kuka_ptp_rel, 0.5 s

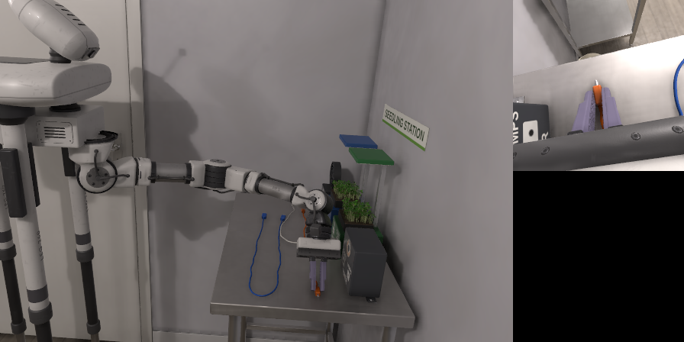R joints -25 84 86 65 -114 -70 59, 869 -218 17, -4 -60 -80, -100 6 0, 12. Torso joints 609. Camera 657 -1081 612, 4 95 -32, 100 -2 5

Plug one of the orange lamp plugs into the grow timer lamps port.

PTP_REL {A1 -4.42, A2 3.92, A3 3.46, A4 9.45, A5 2.88, A6 9.86, A7 -17.94}
GRIP(0.0)
SET_torso({t1 -4.6})
